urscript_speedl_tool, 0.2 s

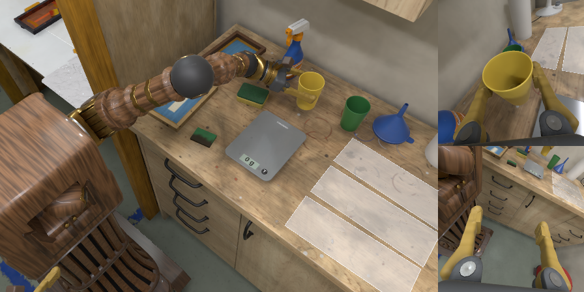R -309 836 201, 48 47 74, 86 -10 -49, 100. L 268 828 765, 93 34 -12, -13 1 -99, 69. Camera 979, 0 83 56, 100 0 0

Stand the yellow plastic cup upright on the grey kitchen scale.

speedl(in_tool([0.000, 0.000, 0.000, 0.00, 0.00, 0.00]), a=5) # right
rq_move(0) # right
speedl(in_tool([-0.070, 0.169, -0.134, -0.54, 0.03, 0.22]), a=5) # left
rq_move(102) # left
